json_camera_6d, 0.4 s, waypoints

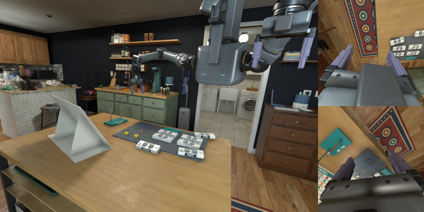R -190 -117 1291, 7 99 11, 83 -12 54, 94. L 337 -121 415, -5 97 23, -73 -19 66, 94. Base. Camera 432, 5 -97 -23
{"right": {"position": [-0.190, -0.117, 1.291], "rotation": [-0.554, -0.052, 0.831, 0.830, -0.122, 0.545], "gripper": 0.094}, "left": {"position": [0.337, -0.121, 0.415], "rotation": [-0.685, 0.135, -0.716, -0.727, -0.190, 0.660], "gripper": 0.094}, "base": [0.000, 0.000, 0.000]}

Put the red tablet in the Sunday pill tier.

{"right": {"position": [-0.149, -0.027, 1.254], "rotation": [-0.952, 0.093, 0.292, 0.278, -0.139, 0.950], "gripper": 0.094}, "left": {"position": [0.337, -0.120, 0.415], "rotation": [-0.685, 0.135, -0.716, -0.727, -0.189, 0.660], "gripper": 0.094}, "base": [0.000, 0.000, 0.000]}
